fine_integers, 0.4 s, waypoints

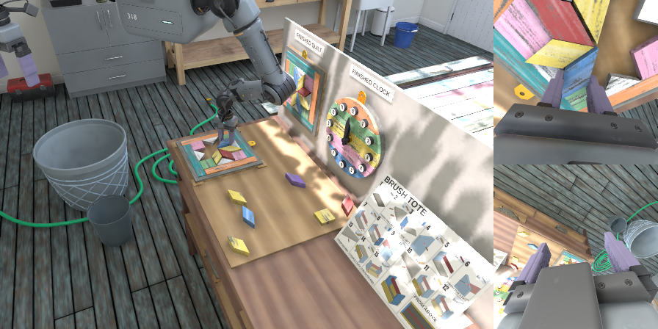R 529 -77 635, 0 0 -100, 0 -100 0, 94. L -159 121 62, 0 0 -100, 5 -100 0, 39. Base. Camera 1057 757 1034, -71 -31 -63, -41 91 1
52881,-7705,63491,-31411,-2,10,9400,-15910,12088,6183,31385,814,31,3918,0,0,0

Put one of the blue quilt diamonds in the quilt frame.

52892,-7671,63466,-31406,-10,10,9400,-16277,12258,5210,31386,791,16,5418,-8,-2,0
